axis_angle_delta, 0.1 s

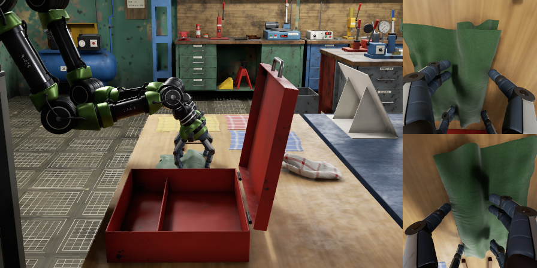R 619 -79 32, 0 0 -100, -100 0 0, 70, tips 0 -44 146, 12 43 147, -12 43 147. L 612 51 32, 1 0 -100, 100 0 1, 70, tips 0 44 145, 12 -43 146, -12 -43 146. Base. Camera 671 -1552 545, -2 96 -27, 100 2 0

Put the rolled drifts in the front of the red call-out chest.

right position: 0.0 0.0 -1.4; gripper: 7.0; thumb: 0.0 0.0 0.0; index: 0.0 0.0 0.0; middle: 0.0 0.1 0.0
left position: 0.0 0.0 -1.4; rotation: -0.63 0.68 0.38 0.1; gripper: 7.0; thumb: 0.0 0.0 0.0; index: 0.0 0.0 0.0; middle: 0.0 0.0 0.0
base: 0.0 0.0 0.0
